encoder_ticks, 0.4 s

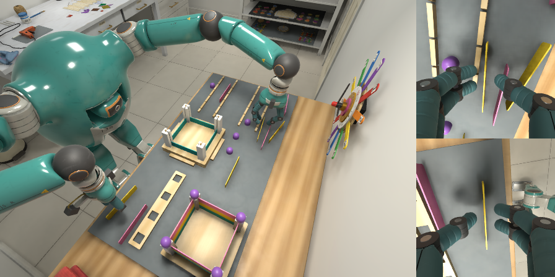R joints 113 89 -74 126 106 -88 -116, 407 -247 63, -8 0 -100, -100 2 8, 22, tips 0 -20 146, 12 19 147, -12 19 147. L joints 127 55 -102 51 -64 88 30, 658 273 58, -9 -2 -100, 98 18 -9, 22, tips 0 20 145, 12 -19 146, -12 -19 147. Torso joints 344. Camera 774 -295 651, -34 51 -79, 85 52 -3
3337,3059,1204,3483,3250,1047,732,22,0,-20,146,12,19,147,-12,19,147,3492,2672,888,2623,1325,3047,2387,22,0,20,145,12,-19,146,-12,-19,147,344

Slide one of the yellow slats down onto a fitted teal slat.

3337,3060,1204,3484,3250,1047,732,22,0,-20,146,12,20,146,-12,20,146,3473,2676,888,2649,1318,3020,2396,9,0,13,145,12,-13,146,-12,-11,146,344
